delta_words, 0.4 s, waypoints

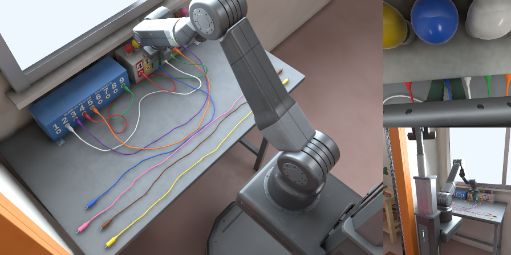R -123 999 922, -12 99 12, 70 0 71, 10. Base. Camera 1847, 0 84 54, 100 0 0

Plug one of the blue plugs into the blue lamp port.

R right 0 tipaway 0 open 14 B500500500
